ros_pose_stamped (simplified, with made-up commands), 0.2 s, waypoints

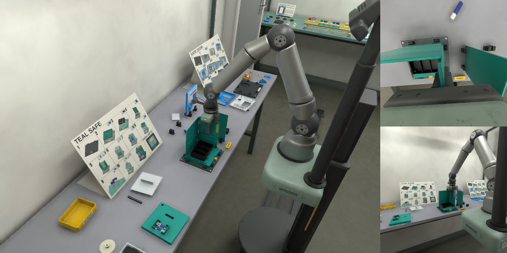R 450 69 116, 0 0 -100, 0 -100 0, 3. Camera 50 1105 989, 35 -71 -61, -89 -46 3
pose: {position: {x: 0.4501, y: 0.0686, z: 0.1160}, orientation: {x: -1.000, y: 0.002, z: 0.001, w: 0.000}}
gripper: {position: 0.0032}

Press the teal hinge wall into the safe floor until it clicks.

pose: {position: {x: 0.4501, y: 0.0687, z: 0.1070}, orientation: {x: -1.000, y: 0.002, z: 0.001, w: -0.001}}
gripper: {position: 0.0002}
